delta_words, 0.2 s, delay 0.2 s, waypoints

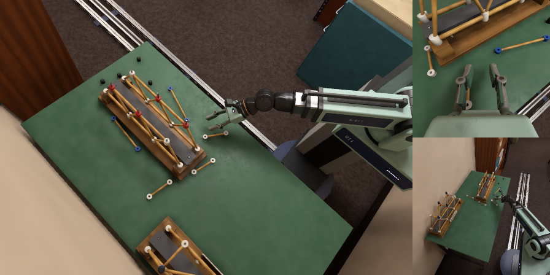R 141 954 457, -79 59 -18, -22 0 97, 34. Base. Camera 1012, 12 92 38, 99 -12 0

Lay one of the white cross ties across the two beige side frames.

R left 1 down 1 tipaway 0 B501532499
